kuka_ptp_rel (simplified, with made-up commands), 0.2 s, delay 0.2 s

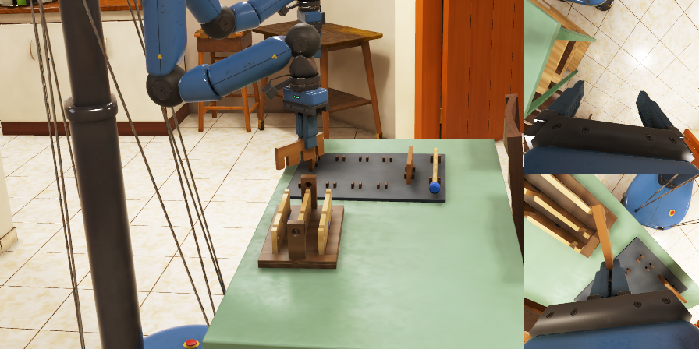R joints 26 -11 125 1 -113 -52, 326 -333 155, 1 1 -100, -44 90 0, 9. L joints 17 26 88 0 -114 -17, 555 358 208, 0 0 -100, 0 100 0, 94. Torso joints 845. Base. Camera -169 -1976 705, 22 92 -34, 97 -25 -6

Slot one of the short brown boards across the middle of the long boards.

R: PTP_REL {A1 8.46, A2 3.21, A3 -3.04, A4 -0.30, A5 0.43, A6 4.43}
R: GRIP(0.2)
